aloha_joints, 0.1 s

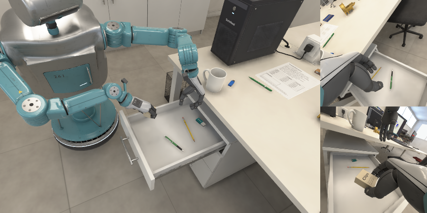R joints 98 -15 -94 83 -142 51 -104, 477 288 649, -13 35 -93, 75 65 14, 36, tips 15 22 124, 21 73 125, 4 72 125. L joints 100 74 -59 104 73 -98 96, 589 422 764, 1 -41 -91, -40 -84 37, 40, tips 15 -19 124, 21 -74 125, 4 -74 125. Torso joints 25. Camera 1043 30 1367, -59 34 -73, 44 90 6
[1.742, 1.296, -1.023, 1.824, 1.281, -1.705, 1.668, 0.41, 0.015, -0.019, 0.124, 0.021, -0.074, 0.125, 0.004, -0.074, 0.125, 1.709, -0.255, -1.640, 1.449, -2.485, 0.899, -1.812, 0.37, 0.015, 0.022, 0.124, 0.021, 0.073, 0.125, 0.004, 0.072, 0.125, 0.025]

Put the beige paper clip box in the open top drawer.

[1.741, 1.296, -1.025, 1.830, 1.273, -1.703, 1.675, 0.41, 0.015, -0.019, 0.124, 0.021, -0.074, 0.125, 0.004, -0.074, 0.125, 1.570, -0.313, -1.647, 1.310, -2.479, 0.854, -2.014, 0.22, 0.016, 0.031, 0.122, 0.021, 0.068, 0.124, 0.004, 0.068, 0.124, 0.026]
